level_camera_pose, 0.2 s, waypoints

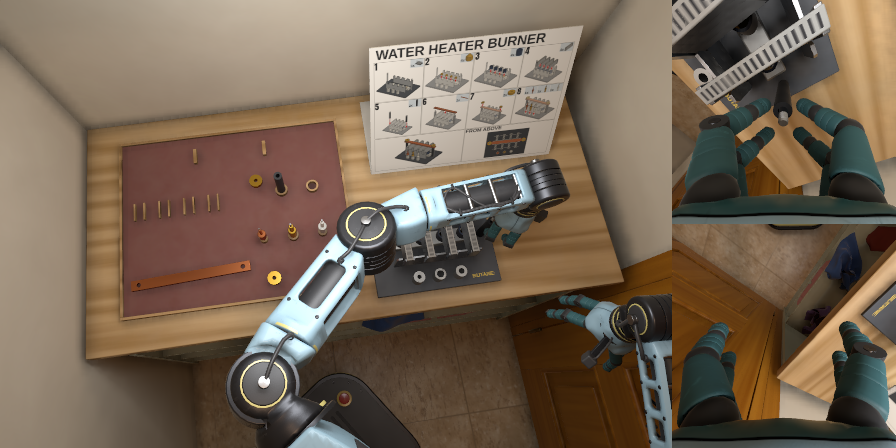R 463 942 88, 0 100 0, -68 0 73, 112, tips 19 -66 131, 19 66 131, -19 66 131, -19 -66 131. L 338 985 309, -1 100 0, 37 1 93, 25, tips 18 20 131, 19 -21 131, -19 -19 131, -19 19 131. Base. Camera 1077, 0 95 30, 100 0 0
R616735272500600500432500573112t500500500i500500500m500500500r500500500 L585746327499600500537501593025t500500500i500500500m500500500r500500500 B500500500

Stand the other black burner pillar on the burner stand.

L584735327500600500537500593024t500501500i500501500r500501500
